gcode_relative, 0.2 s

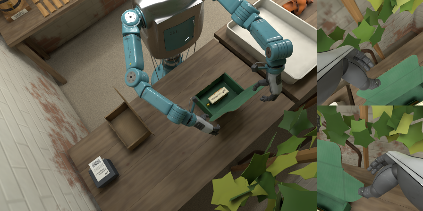R 681 -130 1015, -15 61 -77, 98 17 -6, 53, tips 15 13 125, 21 80 126, 4 81 125. L 689 95 1108, -19 -21 -96, -96 -16 23, 36, tips 15 -21 125, 21 -72 125, 4 -72 125. Base. Camera 837 -389 1927, -37 7 -93, 46 88 -11

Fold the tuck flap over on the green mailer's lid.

T1 G91 G1 X0.6 Y0.3 Z-2.0 A0.0 B0.2 C0.2 S52.8
T2 G91 G1 X-0.3 Y-0.5 Z-1.0 A0.0 B0.0 C0.0 S36.0
